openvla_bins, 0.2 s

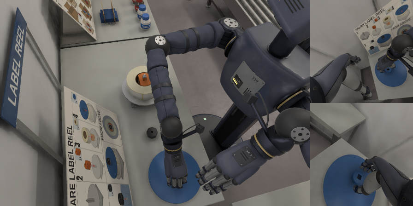R 83 264 782, -5 52 85, 25 83 -49, 56, tips 15 11 125, 21 82 126, 4 82 125, -13 82 121, -27 84 110. L 170 174 552, -6 53 85, 89 -36 28, 96, tips 15 12 123, 21 -106 124, 4 -106 125, -13 -107 122, -28 -104 102. Base. Camera 833, 6 -53 -85

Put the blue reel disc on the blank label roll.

128 133 135 128 128 128 135 128 129 127 128 127 128 128 127 128 128 128 128 128 128 128 128 128 128 128 128 128 255 128 128 128 128 128 128 128 128 128 128 128 128 128 128 128 128 128 128
